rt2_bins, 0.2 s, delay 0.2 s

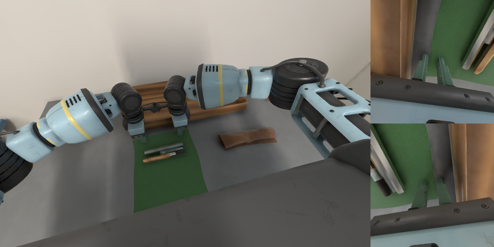R 505 -78 13, -3 1 -100, 100 0 -3, 20. L 506 72 13, -4 0 -100, -100 0 4, 20. Base. Head -14 52. Camera 159 -19 501, 60 -15 -78, -25 -97 0

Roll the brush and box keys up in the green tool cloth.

0 128 129 127 128 129 128 231 127 128 128 128 128 128 231 128 128 128 128 128
